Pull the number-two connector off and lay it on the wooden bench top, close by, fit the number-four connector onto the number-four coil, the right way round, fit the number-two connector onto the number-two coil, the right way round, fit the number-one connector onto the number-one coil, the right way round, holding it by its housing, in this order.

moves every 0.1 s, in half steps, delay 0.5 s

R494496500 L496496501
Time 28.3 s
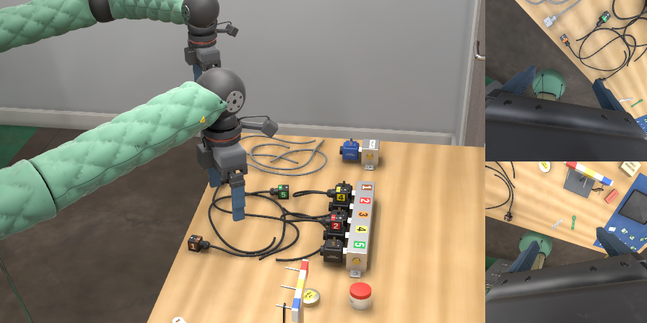C531 R483696550500600500538500407110e378658481 L466711695500600500538500408110e387682791

hold
R496496499
R494498497 L497498500
R494500497500502500500
R494502494501504499500
R496504493501506499500
R494506492e503492503
R494506492501506501500
R494506492503508500500
R496510490503508500500e503506500
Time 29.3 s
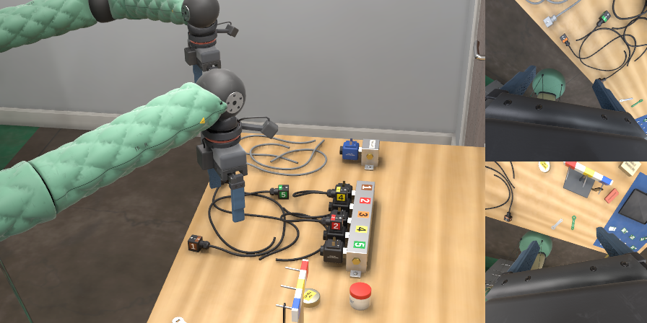C531 R483697550500600500537500407110e378659480 L466711695500600500538500408110e388682791

R494512489501508499500e504506501
R494512489501508499500e504506501
R493514490503508500500
R494514492503510500500
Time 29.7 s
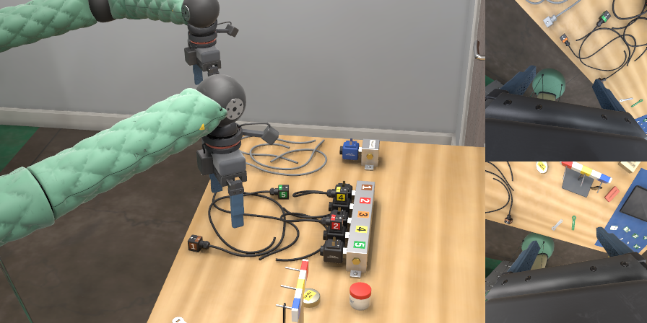C531 R483699548500600502532502405110e377661479 L466711695500600500538500408110e388682791

R496518493503510500500e507524498
R497520494503510500500e514536500
R499520496503510500500e516548498
R500522497503512500500e516552498
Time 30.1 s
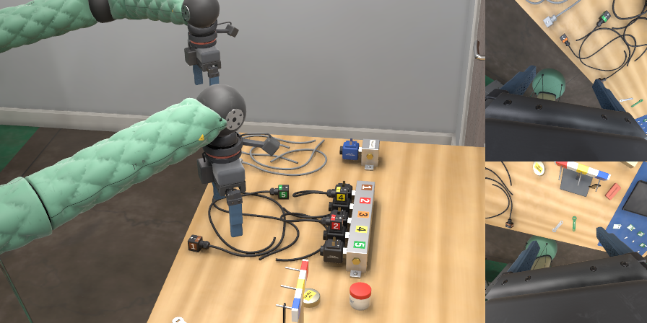C531 R484702546500600503527503404110e376663478 L466711695500600500538500408110e388682791

R500524500504510501500e520562500
R501524504504510501500e524570501
R503522508504510499500e526570502
R503524511503510500500e528570505
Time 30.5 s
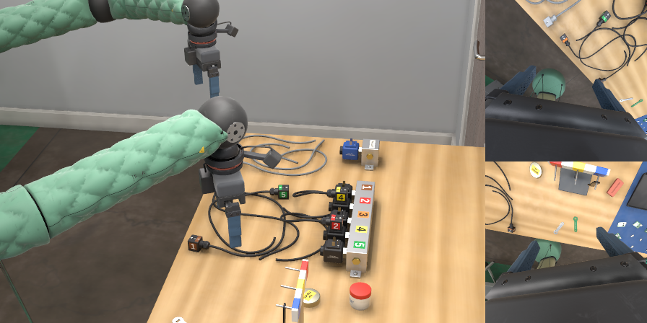C531 R484707545500600506519506402110e375666478 L466711695500600500538500408110e388682791

R505524515504510501500e530568507
R507526518504512501500e534570508
R509524520503512500500
R510522524503510500500
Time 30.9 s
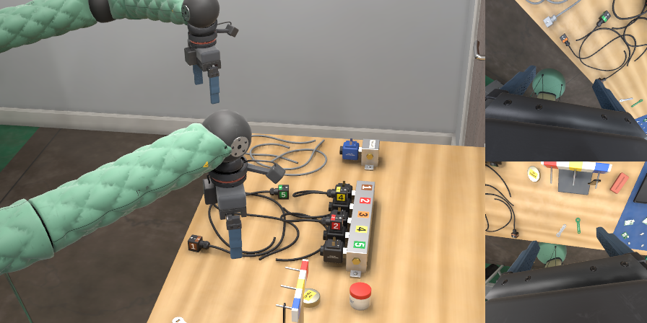C531 R486712545500600509511509401110e376672477 L466711695500600500538500408110e388682791

R510522527503508500500e536562515
R510520530503510500500e539556518 Le505502489
R512518534503510500500e540552519 Le505504489
R513516538503508500500e543554522
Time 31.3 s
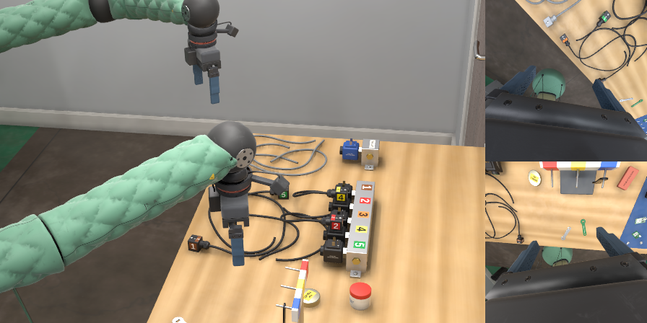C531 R488718549500599511503511401110e379680478 L466711695500600500538500408110e388682791

R516514541503508500500e544548523
R515514542500508500500e547538526
R515508545500508500500e544532526
R515506548501506499500e549528530
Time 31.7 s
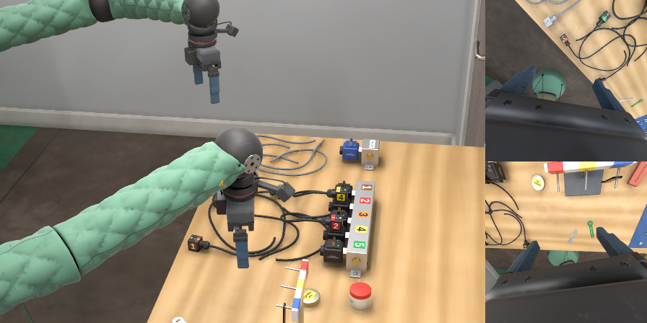C531 R491723554501599513496513401110e384687480 L466711695500600500538500407110e388682791

R515504548501506499500e544526529
R516504549499506499500e546522530
R517500552499506499500e547514532
R517498555499506499500e552510536
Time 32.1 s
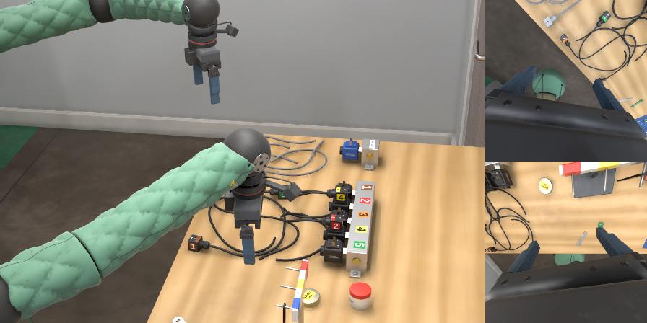C531 R495727563501599514490514402110e391693484 L467711695500600500538500408110e388682791

R517496558497504497500e549512536
R515496559497504497500e550506537
R514494561497504494500e547504537
R514490561497502494500e549502539 L496498501
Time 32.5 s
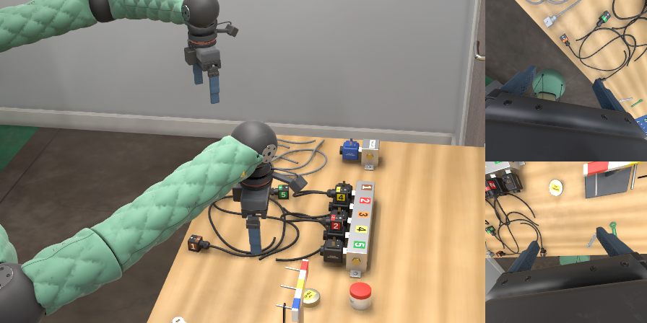C531 R498728574502599514486514402110e399696489 L466711695500600500538500408110e388682791

R512490562496502496500e550494540
R511490561496502496500e550494543
R511486563496502493500e549492544
R508486561496500493500e546488544
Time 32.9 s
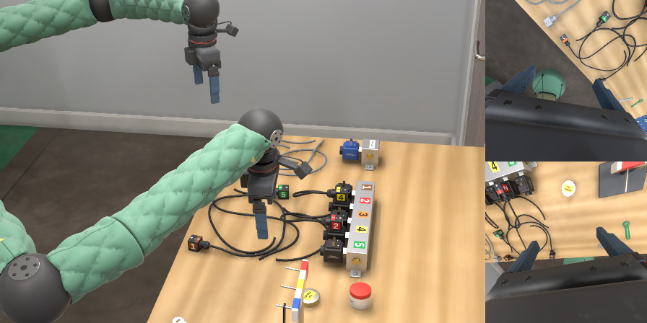C531 R502728586505599512483513402110e407696495 L466711695500600500538500408110e388682791

R507486556496500493500e545486543
R508484552496500493500e540480539
R507482551494502494500e542484543
R507478551493502493500e539480540
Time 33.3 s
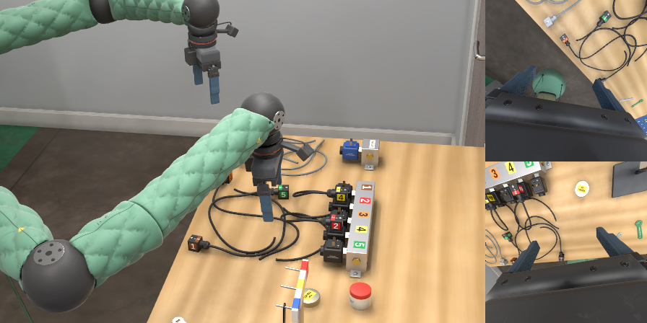C531 R505727599508599509482510402110e416693502 L467711695500600500538500408110e388682791

R505480547494500492500e536482538
R504482540496500493500e530482535 Le507506490
R504480537496500493500e530480535 Le505504491
R503480534496502493500e528478535
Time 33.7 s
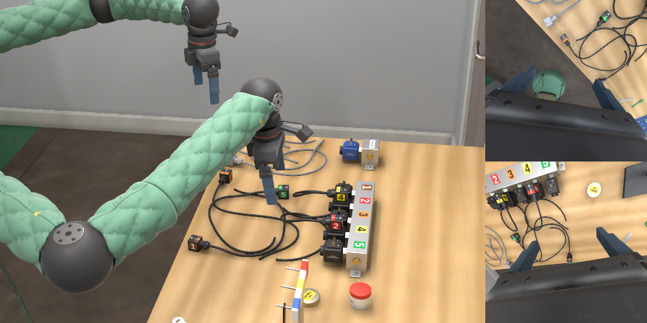C531 R507724610513599505482507402110e422689509 L466711695500600500538500408110e388682791

R502482532496502493500e525480532
R501484528494500494500e523484531
R500482525496500496500e522484529
R500484523497500494500e519484527
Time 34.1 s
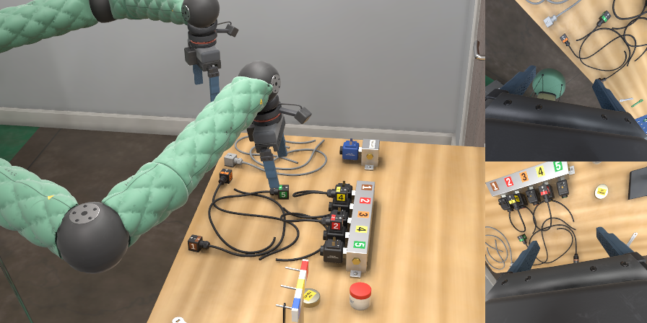C531 R509721618518598501482504402110e427684515 L466711695500600500538500408110e388682791

R500486520497500494500e517486525
R499486516e517490525
R499488513497502497500e513492518
R499490510
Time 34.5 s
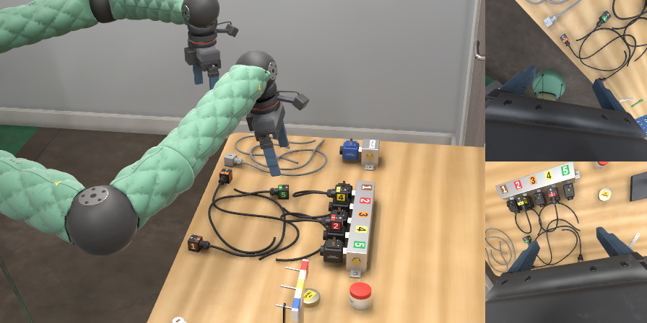C531 R510718624522598498482502402110e431679519 L466711695500600500538500408110e388682791

R497492509
R497494506
R497494503500500497500
hold
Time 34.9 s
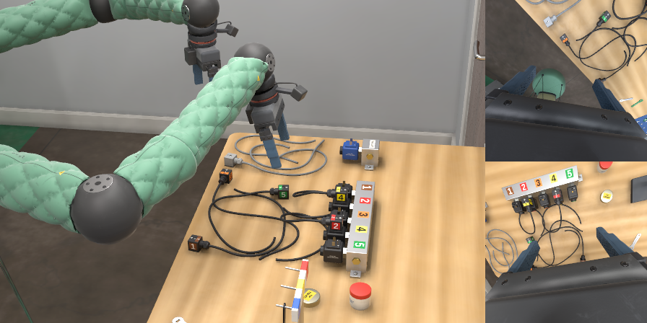C531 R510716628524597496481500402110e432676522 L466711695500600500538500408110e388682791

hold
hold
hold
hold
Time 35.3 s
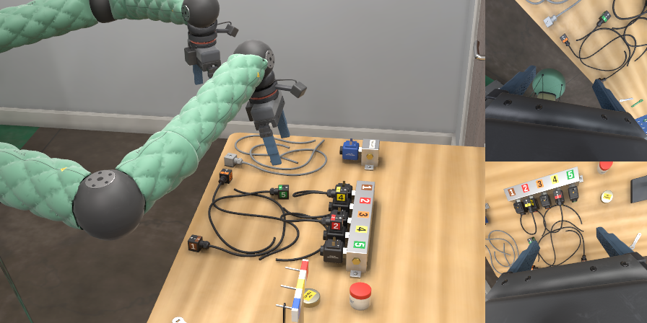C531 R511716629525597495481500402110e433676523 L466711695500600500538500408110e388682791

R496494501
R494494503
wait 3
R508510500500500500495
R523526500500500500483
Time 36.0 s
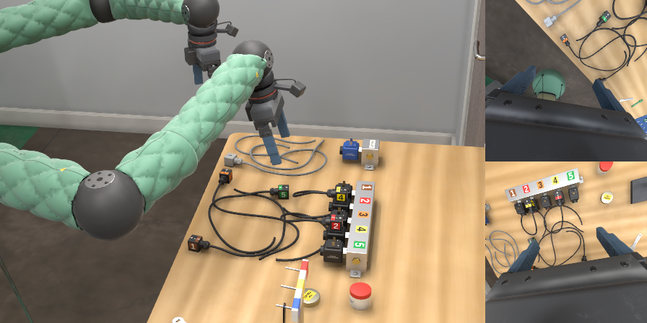C531 R510715629526597495481500402110e433676523 L466711695500600500538500408110e388682791

R538548498
R552564498500500500488e522522529
R559576496e525522535
R564578495500500500490
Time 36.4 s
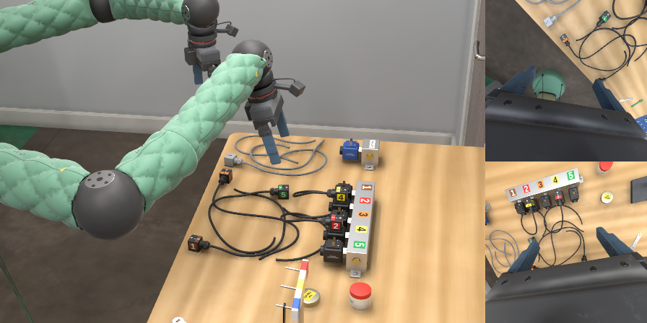C531 R511716629526597495481500402105e433676523 L466711695500600500538500408110e388682791

R564580495
R561578495499500499488
R557580496
R549576498501498499493e526532542
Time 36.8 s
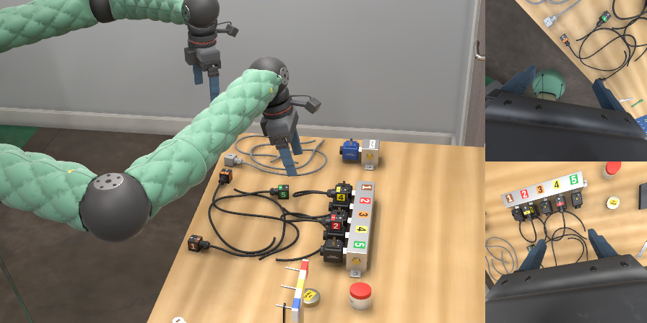C531 R522730628525597495481500402081e436680527 L466711695500600500538500408110e388682790

R534556497
R520532500
R507514501
R500506500
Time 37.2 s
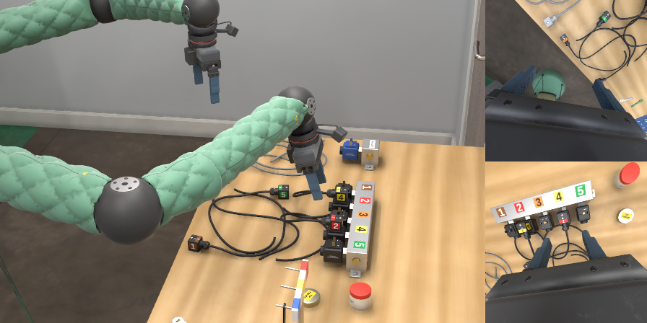C531 R535747627524597494481499402059e440686533 L466711695500600500538500408110e388682791

R500500500
R499498501
hold
hold
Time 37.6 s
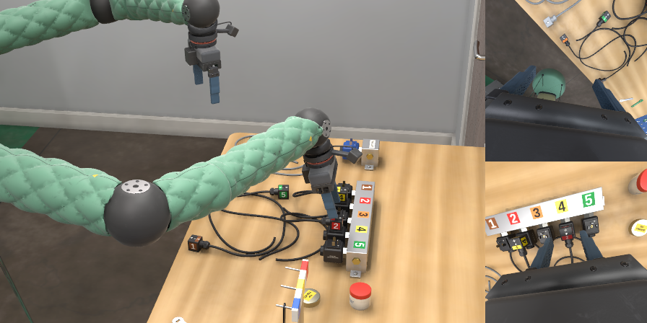C531 R541757627525597496481500402052e441689536 L466711695500600500538500408110e388682791

hold
hold
hold
R500508500499502499500
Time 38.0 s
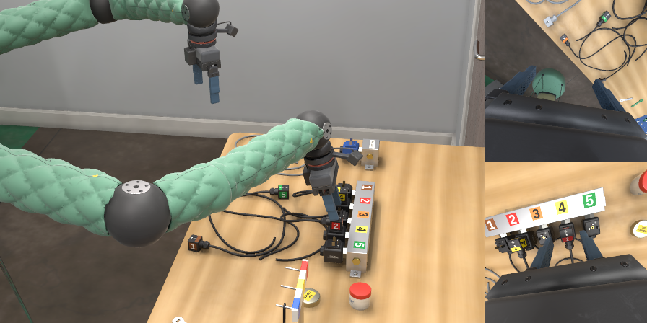C531 R541757627525597496481500402052e441690536 L466711695500600500538500408110e388682791

R503520500499502499495
R503528500
R500526500500500500493
R499524499
R497520500
R499510501
hold
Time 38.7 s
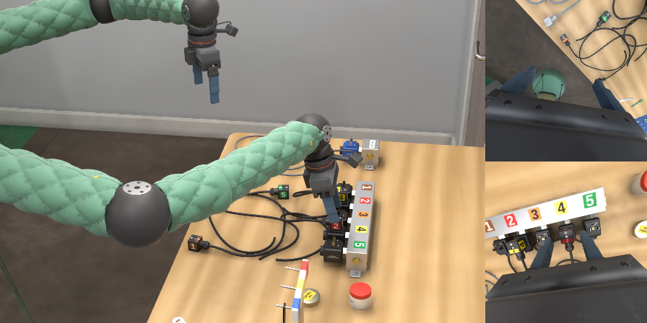C531 R542761627525597495480500402047e442691537 L466711695500600500538500408110e388682790

hold
R497496500500500500460
R497496500500500500460
R497496500500500500460
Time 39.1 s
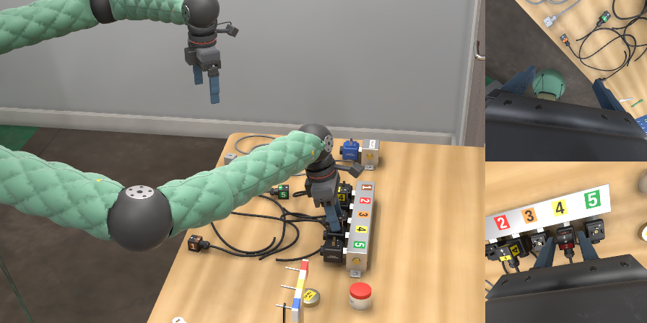C531 R542766626525597495481500402043e442693537 L466711695500600500538500408110e388682790

R499496501500500500471
hold
hold
hold
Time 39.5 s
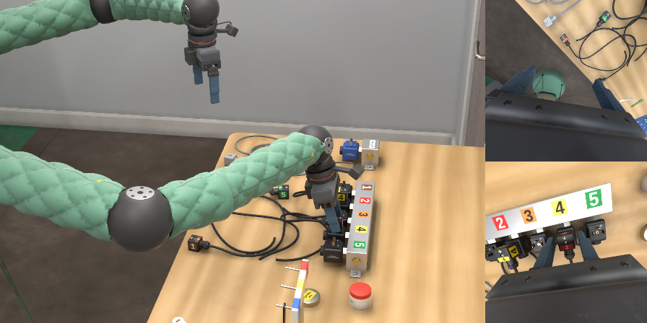C531 R542766626525597495481500402029e442693537 L466711695500600500538500408110e388682791

hold
R497488500
R497480500
R497474500
R496466501
R493456499
R487450493
R468468475e493490485 Le510508487
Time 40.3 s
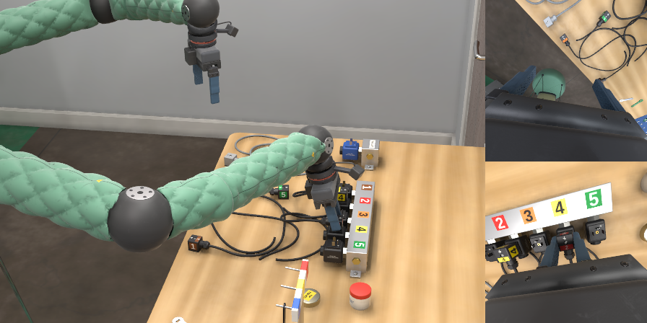C531 R542766626525597495481500402027e442694537 L467711695500600500538500408110e388682790

R451486458e478492462
R435494443
R424496435 L500498500
R418496429
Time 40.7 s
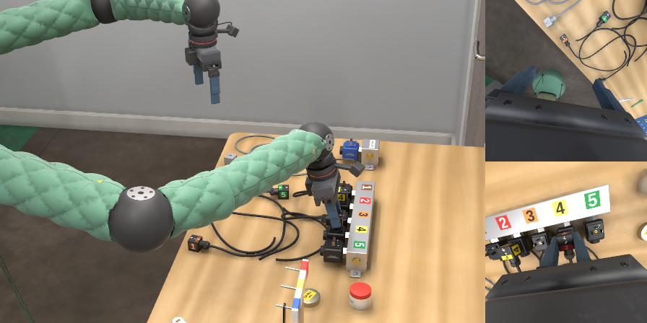C531 R542761626525597495480500402027e441691535 L466711695500600500538500407110e388682791

R418500432e451504439
R435514446e461504454
R451528461
R471542478 L499500504
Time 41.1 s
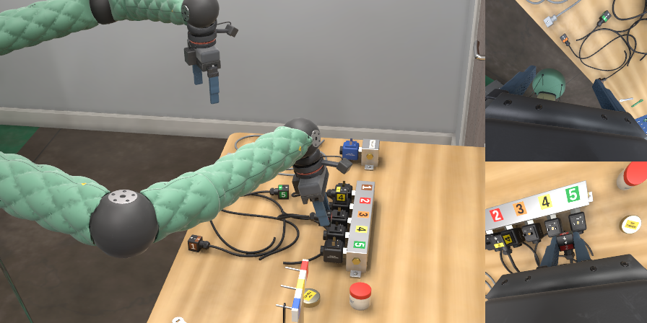C531 R531758616526597495480500402027e432690521 L466711695500600500538500408110e388683790

R486542489
R493536496
R496524499
R494512500 L494496500
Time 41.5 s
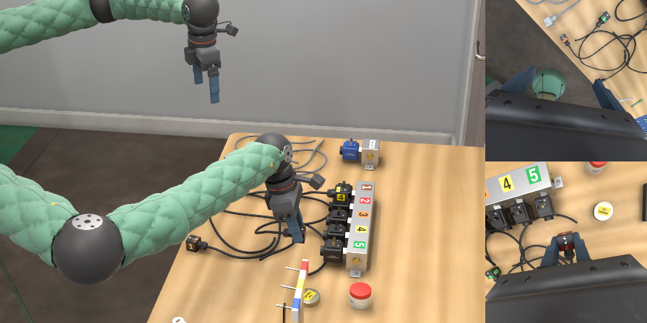C531 R517760604526597495481500402027e422690509 L466711695500600500538500408110e388683791

R494506500
hold
R499498501
L497498500
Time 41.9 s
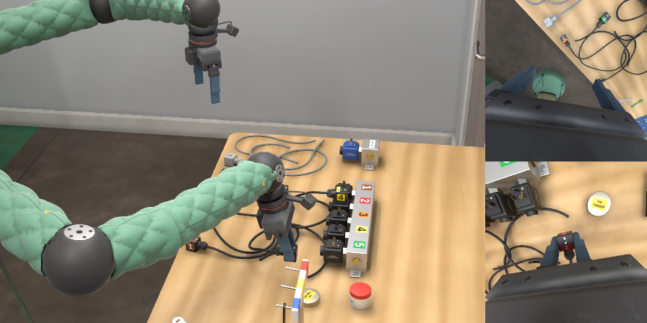C531 R514769601525597495480500402027e421693507 L467711695500600500538500407110e388682791

hold
hold
hold
hold
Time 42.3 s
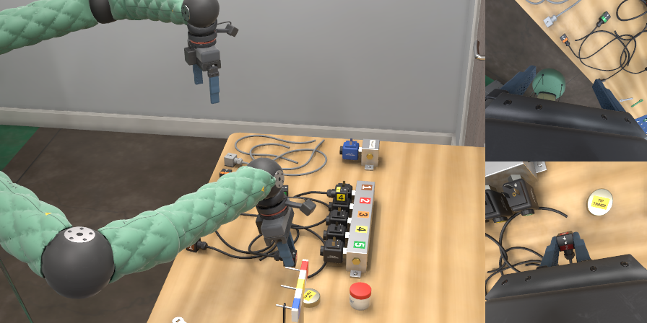C531 R514771601525597495480500402027e421693507 L466711695500600500538500408110e388682791

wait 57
R497512500
R497528500
R497534500
R497526500
R496520501e516506518
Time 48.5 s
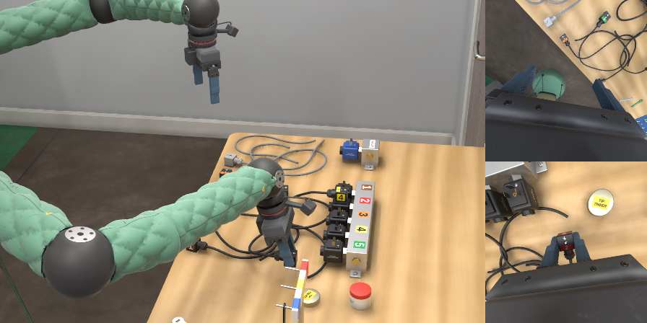C531 R514771601525597495480500402027e421693508 L466711695500600500538500408110e388682791

R496512501
R497504500
hold
hold
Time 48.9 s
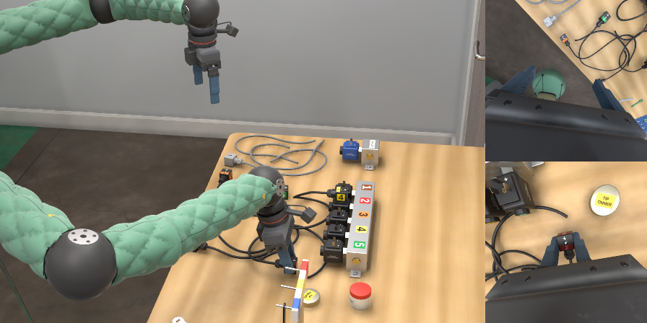C531 R514778601525597495480500402027e421696508 L466711695500600500538500408110e388682790

L499496501
R497498500499500501537
hold
hold
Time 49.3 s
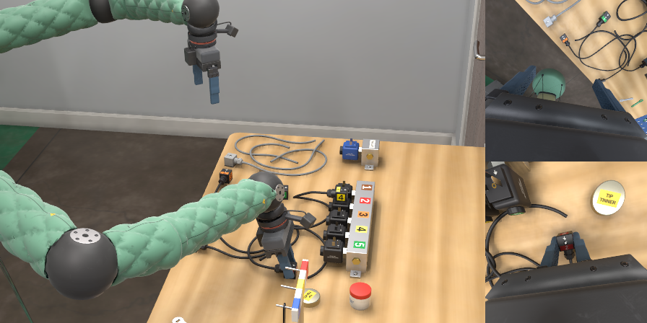C531 R514780601525597495480500402027e422695509 L466711695500600500538500408110e388682791

hold
hold
hold
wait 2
R499492501
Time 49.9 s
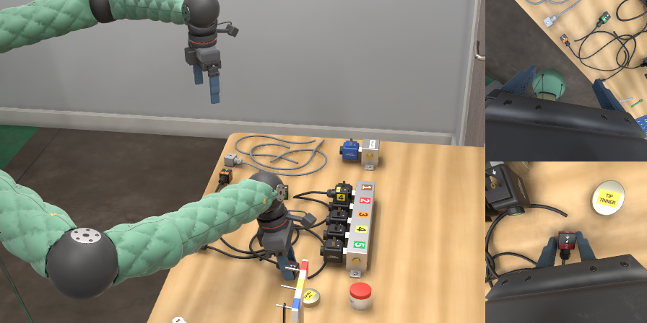C531 R514780601524597494480499402059e422695509 L467711695500600500538500408110e388682790

R499476501
R499460501
R499452504
R502454507499500499497
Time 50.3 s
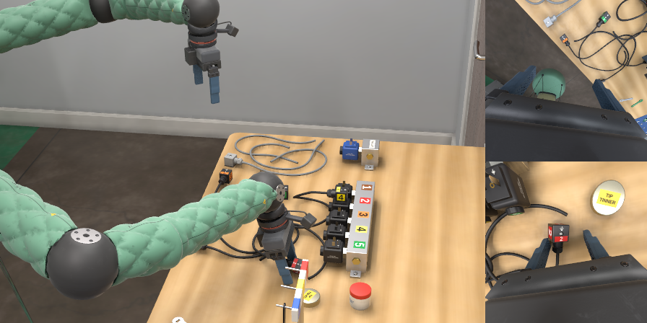C531 R514780601524597494480499402064e422695509 L466711695500600500538500408110e388682791

R509444517499500499497
R516430529
R525428549500500500497e542484546
R535438567500500500497e555486564
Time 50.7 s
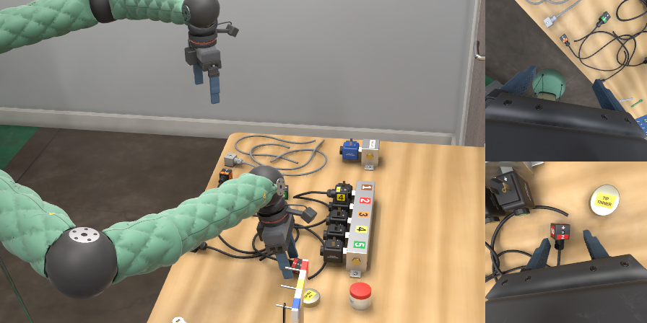C531 R514774601524597495480499402064e421694508 L466711695500600500538500408110e388682791

R547456581e564488578
R550480587
R551494588
R551496591501500499497
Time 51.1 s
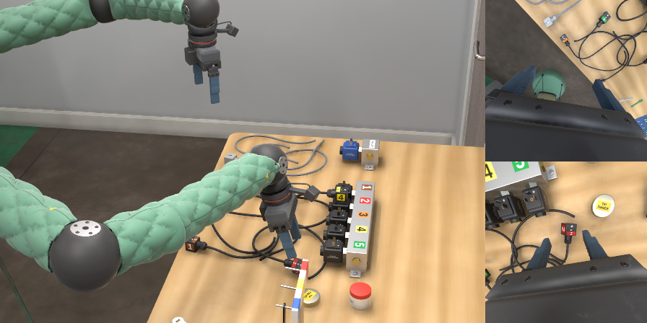C531 R518762607525597494480499402060e425691512 L466711695500600500538500408110e388682791

R550498590
R550498590e556510606
R548496588e552508608
R547496584500500497497e544506604
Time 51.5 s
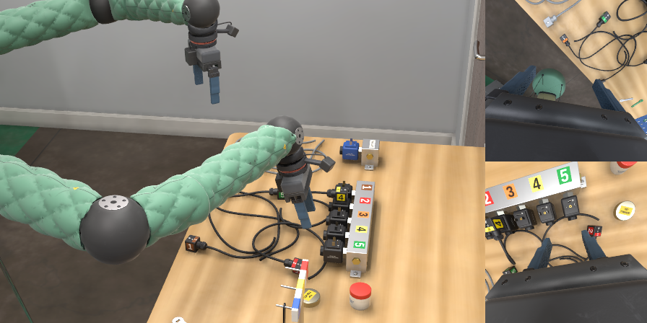C531 R528757625525597494480499402058e437689528 L467711695500600500538500407110e388682790

R541500573e539512598
R532494556
R518494534
R505498515
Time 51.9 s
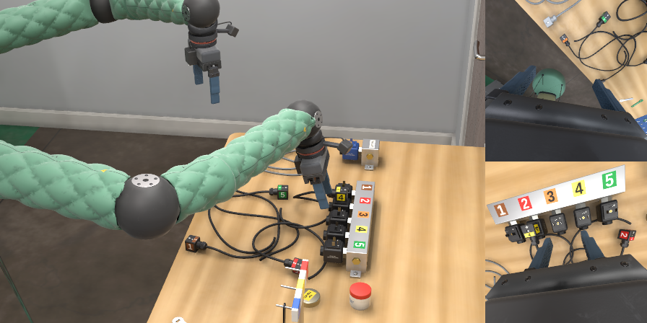C531 R539757643525597495480500402055e447689547 L467711695500600500538500408110e388681791

R500494506
hold
R499496501
hold
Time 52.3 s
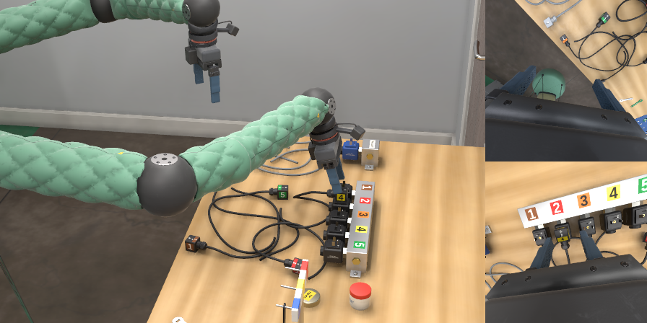C531 R546758655525597494480499402052e452690560 L467711695500600500538500407110e388682790

hold
hold
R497496500
hold
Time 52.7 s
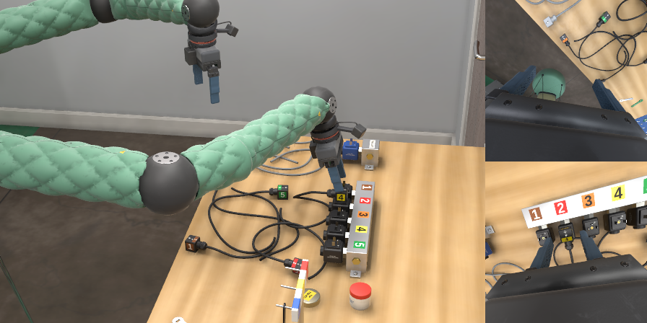C531 R547757656526597495480500402052e452690561 L466711695500600500538500408110e388682790

hold
R497494500
hold
hold
hold
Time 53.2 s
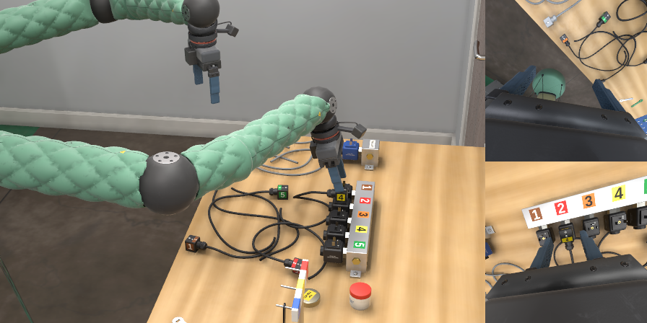C531 R547757656526597495480500402052e452690561 L467711695500600500538500407110e388682790

R500510500
R501522501500498500495
R501530501
R500526500500500500492
R497524500
R499518501
